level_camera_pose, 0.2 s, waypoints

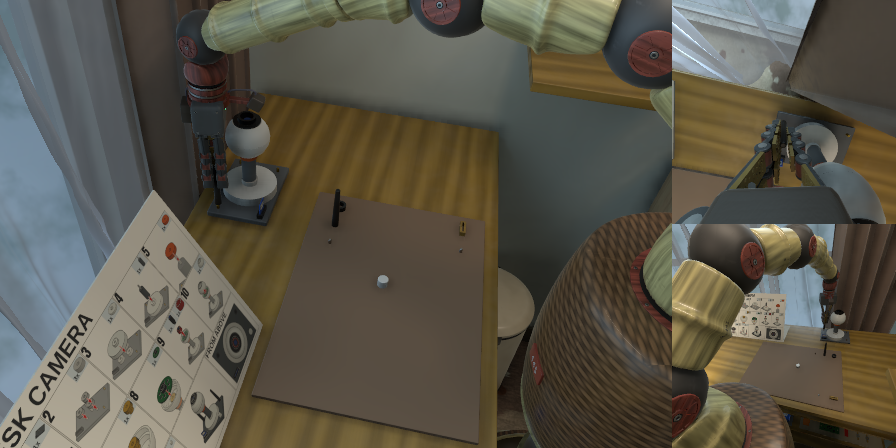R -178 735 880, 0 100 0, -6 0 100, 8. Camera 829, 4 69 72, 100 -6 0
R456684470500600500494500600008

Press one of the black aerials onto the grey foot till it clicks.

R455685470499600499494501600000
